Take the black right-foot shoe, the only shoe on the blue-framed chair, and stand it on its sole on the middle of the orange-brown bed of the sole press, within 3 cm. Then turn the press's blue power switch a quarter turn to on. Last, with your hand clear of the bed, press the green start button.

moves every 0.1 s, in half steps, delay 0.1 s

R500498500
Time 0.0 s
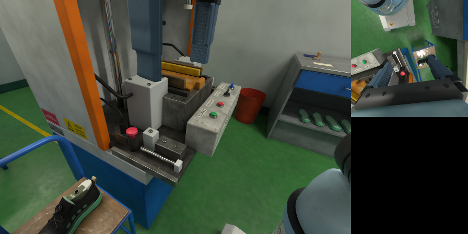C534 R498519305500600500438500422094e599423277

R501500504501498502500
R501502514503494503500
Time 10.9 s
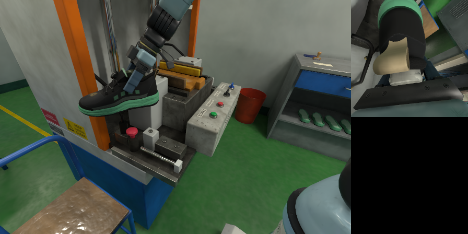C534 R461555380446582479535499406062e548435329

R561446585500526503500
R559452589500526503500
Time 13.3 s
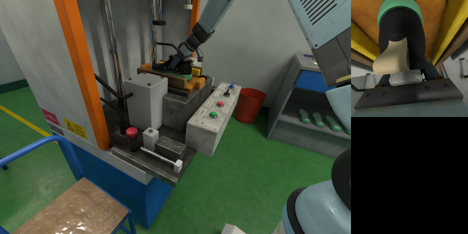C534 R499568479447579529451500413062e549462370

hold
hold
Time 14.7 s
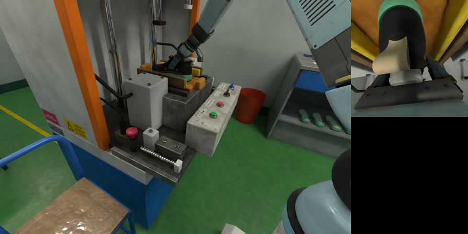C534 R499568479447580529452500412084e549461370

R523468487501494502500
R539450479499490498500
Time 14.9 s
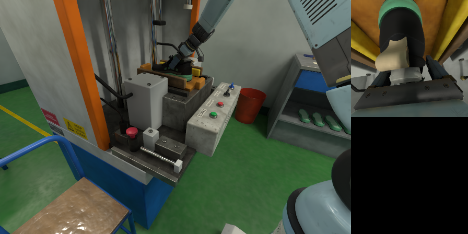C534 R500566478446579529453500412084e551460369

R556436470498482494500
R569438465497472493500
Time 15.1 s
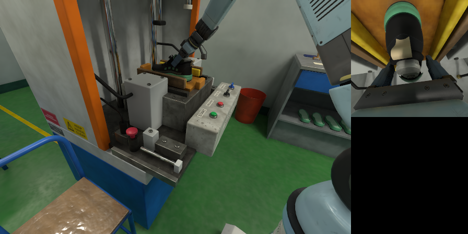C534 R504560476446580526457500410084e554456365

R575446463497466490500
R575454465497464487496
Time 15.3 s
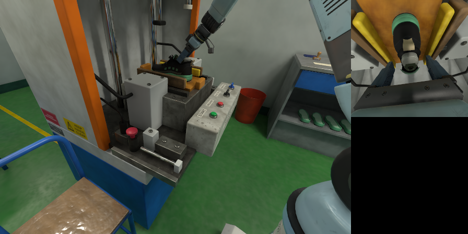C534 R512554472446582519467500406084e558453363

R574464471495464484500
R575470475496466483493
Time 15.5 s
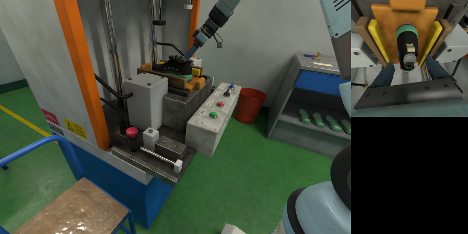C534 R519550469448585512479501402080e561451362

R576478480498466481500
R576484485498468478495e504502502
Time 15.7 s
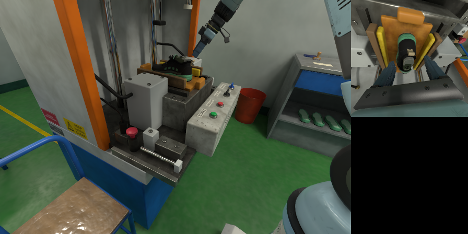C534 R527547466453588505491501400075e563451362

R577494494500470477500e499508508
R578502501501470476495
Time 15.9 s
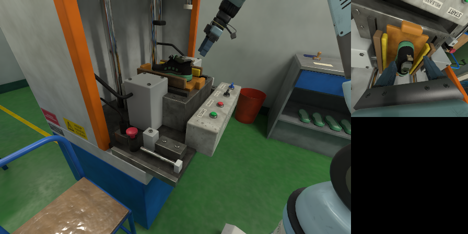C534 R535546465460591499503500400070e562451362

R579516508502468478500
R575524514504468479495
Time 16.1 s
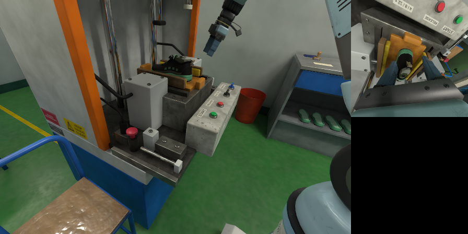C534 R544547465468595496514500401065e563453364

R573532518505468481500
R569540522505466483494
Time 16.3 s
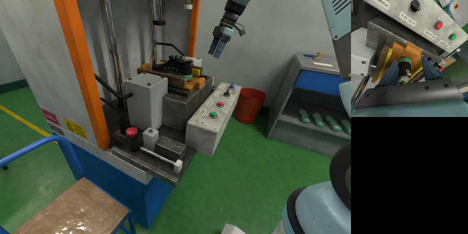C534 R552550467475597494526500403060e564455367

R566548524506466485500
R565550527506466488494
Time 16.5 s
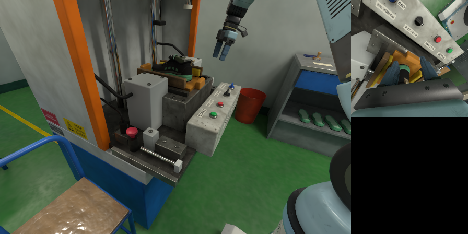C534 R559555469482598492538500407054e566458371

R563552527507464489500
R564558528507464489494
